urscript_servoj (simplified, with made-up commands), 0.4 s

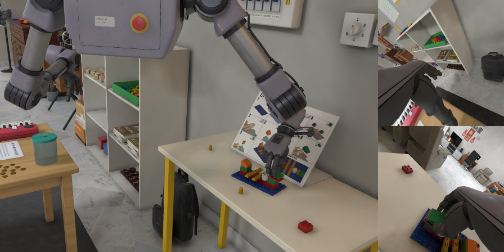R joints -12 42 86 64 -106 -145, 203 -493 74, -1 1 -100, -79 61 1, 25, tips 16 27 124, 22 67 125, 5 66 125, -12 43 56, -28 40 51. L joints 1 25 109 21 -71 9, 487 386 219, 0 0 -100, -100 0 0, 96, tips 15 12 123, 26 -105 124, 5 -106 125, -16 -106 122, -40 -102 103. Torso joints 547. Base. Camera -952 -258 647, 94 8 -34, 10 -99 5
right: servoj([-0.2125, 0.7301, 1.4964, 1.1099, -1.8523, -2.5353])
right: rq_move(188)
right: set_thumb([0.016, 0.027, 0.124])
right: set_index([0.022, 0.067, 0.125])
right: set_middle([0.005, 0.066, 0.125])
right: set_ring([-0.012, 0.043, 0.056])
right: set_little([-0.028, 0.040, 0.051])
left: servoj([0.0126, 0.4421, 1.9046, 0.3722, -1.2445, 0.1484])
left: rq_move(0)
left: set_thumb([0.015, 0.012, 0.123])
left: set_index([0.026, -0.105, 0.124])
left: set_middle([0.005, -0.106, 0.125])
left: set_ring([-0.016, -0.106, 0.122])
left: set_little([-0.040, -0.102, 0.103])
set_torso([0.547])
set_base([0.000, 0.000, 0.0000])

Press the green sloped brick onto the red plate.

right: servoj([-0.2009, 0.7084, 1.4700, 1.0806, -1.8494, -2.5536])
right: rq_move(227)
right: set_thumb([0.020, 0.062, 0.109])
right: set_index([0.020, 0.047, 0.118])
right: set_middle([0.005, 0.048, 0.117])
right: set_little([-0.027, 0.040, 0.051])
left: servoj([0.0121, 0.4443, 1.9049, 0.3740, -1.2442, 0.1492])
set_base([0.000, 0.000, -0.0002])
